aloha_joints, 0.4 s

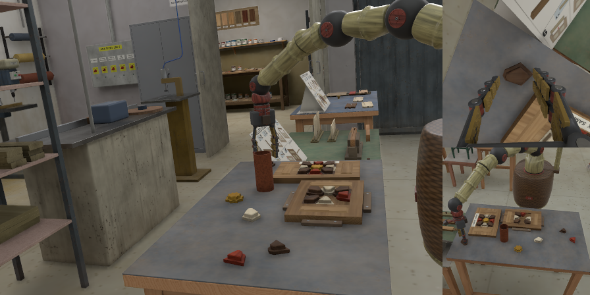R joints 27 67 13 40 1 60 -156, 766 -366 55, 1 0 -100, -77 -64 -1, 63. Torso joints 312. Base. Camera 171 1156 469, 45 -86 -22, -89 -44 -11
[0.465, 1.174, 0.222, 0.693, 0.010, 1.042, -2.730, 0.48, 0.312, 0.000, 0.000, 0.000]

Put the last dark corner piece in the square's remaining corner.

[0.462, 1.206, 0.219, 0.675, 0.001, 1.035, -2.724, 0.31, 0.312, 0.000, 0.000, 0.000]
